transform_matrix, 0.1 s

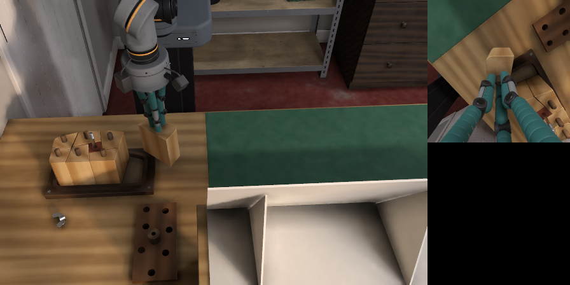R 583 47 1002, -1 4 -100, 99 15 0, 12. Base. Camera 1332 154 1718, -69 3 -73, 4 100 -1
matrix: -0.150 0.989 -0.009 0.583 0.988 0.150 0.038 0.047 0.039 -0.003 -0.999 1.002; gripper: 0.012
base: 0.000 0.000 0.000

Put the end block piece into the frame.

matrix: 0.085 0.996 -0.008 0.592 0.996 -0.085 0.040 0.036 0.039 -0.012 -0.999 1.004; gripper: 0.000
